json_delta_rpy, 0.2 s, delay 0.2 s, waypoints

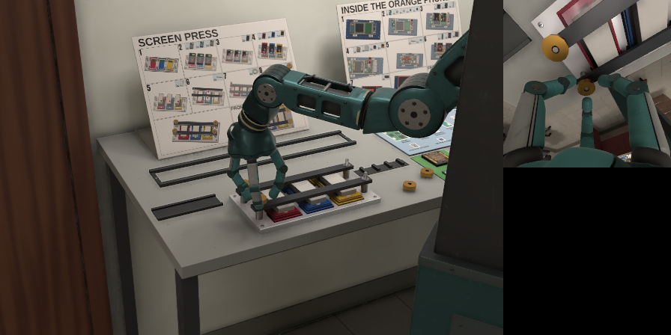R 71 488 925, -2 -17 -98, -11 -98 17, 40, tips 0 -29 153, 25 14 152, -24 14 153. Base. Camera -969 -28 1596, 79 40 -46, 46 -89 1

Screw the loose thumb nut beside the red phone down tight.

{"arm": {"position": {"x": 0.8, "y": 0.4, "z": -1.5}, "rotation": {"roll": -0.1, "pitch": 0.0, "yaw": -0.2}, "grip": 0.23, "thumb": {"thumb_x": 0.0, "thumb_y": 6.0, "thumb_z": 0.0}, "index": {"index_x": -4.0, "index_y": -2.0, "index_z": 0.0}, "middle": {"middle_x": 5.0, "middle_y": -3.0, "middle_z": 0.0}}}
